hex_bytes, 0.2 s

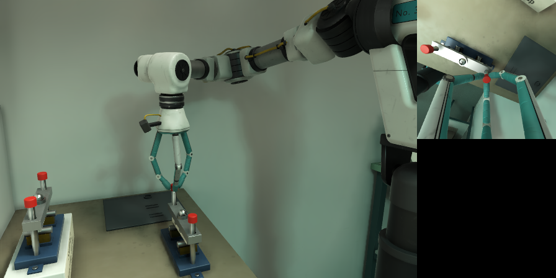R -87 281 747, 0 100 5, -30 -5 95, 13, tips 0 -12 198, 11 6 199, -12 7 198. Base. Camera 416, 0 21 98, 100 0 0

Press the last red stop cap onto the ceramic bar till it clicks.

8027FF812800800800FFF8008127FA7EC7FC7F681B8087F7800800800
